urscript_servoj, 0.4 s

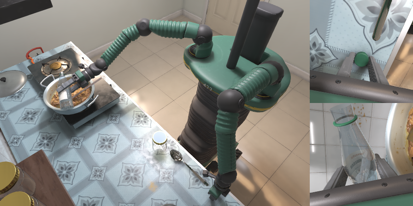R joints 53 81 41 61 110 24 87, 783 -511 1054, 98 -3 -21, -21 -30 -93, 60. L joints -3 76 -28 92 64 30 29, 473 341 773, 0 1 -100, -100 -7 0, 34. Torso joints 748. Base. Camera 915 406 1905, -41 -49 -77, -76 65 -1
servoj([0.9257, 1.4085, 0.7106, 1.0578, 1.9237, 0.4154, 1.5227]) # right
rq_move(115) # right
servoj([-0.0445, 1.3192, -0.4870, 1.5983, 1.1087, 0.5261, 0.5077]) # left
rq_move(177) # left
set_torso([0.748])
set_base([0.000, 0.000, 0.0000])

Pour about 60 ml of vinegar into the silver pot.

servoj([0.9363, 1.4219, 0.7372, 1.0662, 1.9444, 0.4094, 1.5766]) # right
rq_move(126) # right
rq_move(127) # left
set_base([0.000, 0.000, -0.0003])
